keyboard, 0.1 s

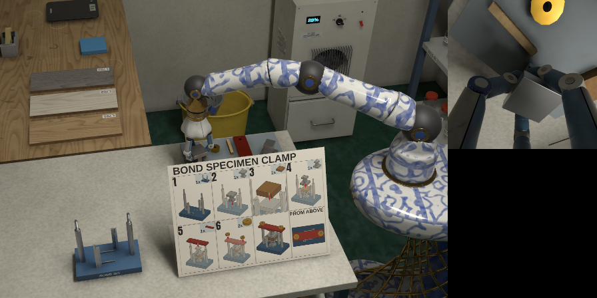R -60 1321 1554, -2 100 0, 49 1 -87, 8, tips 0 -6 145, 12 6 144, -16 8 144. Base. Camera 1362, 1 64 77, 100 -2 0

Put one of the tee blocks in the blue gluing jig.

> r20 s1 x8
